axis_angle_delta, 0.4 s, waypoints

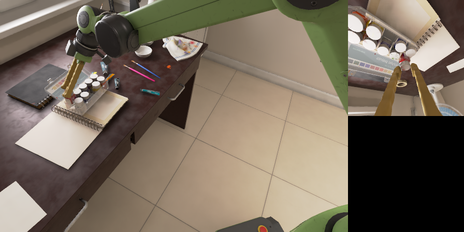R 728 658 106, -6 51 -86, -99 -12 -1, 28. Camera 90 517 630, 63 -26 -74, -28 -95 9

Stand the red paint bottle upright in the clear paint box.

position: 0.0 0.0 -2.6; rotation: -0.99 0.08 0.13 0.2; gripper: 1.8
